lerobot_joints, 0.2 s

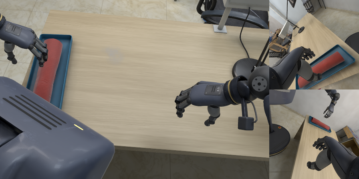R joints 88 50 -73 104 118 -78 -44, 456 -134 193, 0 0 -100, -16 99 0, 60, tips 15 9 124, 21 84 125, 4 84 125, -13 85 122, -27 87 110. L joints 58 104 -54 116 126 -65 -51, 368 394 164, 0 0 -100, -51 86 1, 68, tips 15 -5 124, 21 -88 125, 4 -89 125, -13 -89 121, -27 -88 110. Torso joints 575. Camera 30 -152 821, 53 26 -81, 52 -85 7
{"right_j1.pos": 87.9, "right_j2.pos": 50.1, "right_j3.pos": -73.3, "right_j4.pos": 104.2, "right_j5.pos": 118.1, "right_j6.pos": -78.1, "right_j7.pos": -44.1, "right_grip.pos": 62, "right_thumb_x.pos": 15.1, "right_thumb_y.pos": 9.4, "right_thumb_z.pos": 124.3, "right_index_x.pos": 21.3, "right_index_y.pos": 84.1, "right_index_z.pos": 125.4, "right_middle_x.pos": 3.9, "right_middle_y.pos": 83.9, "right_middle_z.pos": 125.0, "right_ring_x.pos": -12.6, "right_ring_y.pos": 84.7, "right_ring_z.pos": 121.6, "right_little_x.pos": -27.2, "right_little_y.pos": 87.0, "right_little_z.pos": 109.6, "left_j1.pos": 57.6, "left_j2.pos": 103.9, "left_j3.pos": -54.3, "left_j4.pos": 116.0, "left_j5.pos": 126.0, "left_j6.pos": -65.2, "left_j7.pos": -50.8, "left_grip.pos": 71, "left_thumb_x.pos": 15.1, "left_thumb_y.pos": -5.1, "left_thumb_z.pos": 124.3, "left_index_x.pos": 21.2, "left_index_y.pos": -88.3, "left_index_z.pos": 125.2, "left_middle_x.pos": 4.0, "left_middle_y.pos": -88.7, "left_middle_z.pos": 125.1, "left_ring_x.pos": -12.9, "left_ring_y.pos": -88.7, "left_ring_z.pos": 121.2, "left_little_x.pos": -27.1, "left_little_y.pos": -87.9, "left_little_z.pos": 109.5, "t1.pos": 575.1}

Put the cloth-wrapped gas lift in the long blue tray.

{"done": true}
